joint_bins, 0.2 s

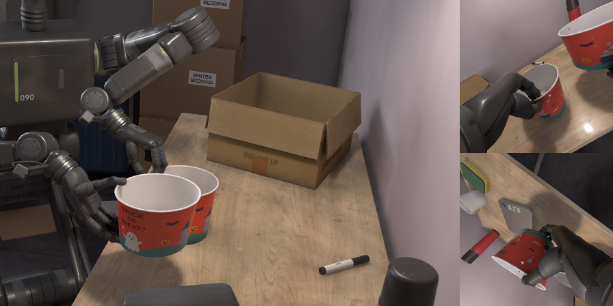R joints 64 26 -58 97 -140 51 17, 640 7 959, 73 67 12, 16 0 -99, 96, tips 15 -7 123, 21 116 117, 4 112 121, -13 111 119, -28 109 99. L joints 123 20 -125 125 -121 98 -26, 470 146 923, 35 9 -93, -65 -70 -31, 0, tips 14 -38 123, 22 -54 124, 6 -53 125, -10 -43 56, -22 -41 51. Torso joints 231. Camera 1668 -411 1556, -78 50 -39, 51 86 9

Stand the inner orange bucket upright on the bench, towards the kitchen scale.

128 128 128 128 128 128 128 244 128 128 128 128 128 128 128 128 128 128 128 128 128 128 128 128 128 128 128 128 128 128 57 128 136 129 129 119 129 128 118 129 128 130 132 128 129 130 128
